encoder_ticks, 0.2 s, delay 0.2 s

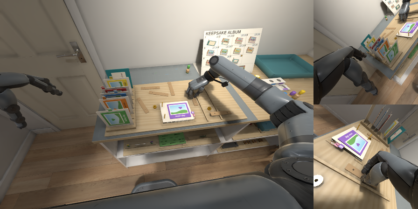R joints 40 60 -37 79 105 -77 -73, 579 -304 31, 0 0 -100, 4 100 0, 6, tips 16 34 124, 24 55 125, 6 59 125, -13 41 61. L joints 67 146 -64 136 -48 46 164, 373 294 307, 0 1 -100, -94 34 0, 96, tips 17 13 122, 29 -106 123, 6 -107 125, -18 -107 121. Torso joints 675. Base. Head -8 52. Camera 125 -10 573, 61 -9 -79, -14 -99 0
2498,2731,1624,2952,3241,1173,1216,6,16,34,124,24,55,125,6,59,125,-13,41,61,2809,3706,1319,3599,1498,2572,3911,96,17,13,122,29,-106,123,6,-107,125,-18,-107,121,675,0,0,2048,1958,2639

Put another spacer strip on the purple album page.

2503,2744,1634,2968,3248,1160,1231,0,18,44,121,23,51,123,6,53,122,-13,41,58,2808,3705,1320,3598,1498,2572,3912,96,17,13,122,29,-106,123,6,-107,125,-18,-107,121,675,0,0,2048,1957,2639
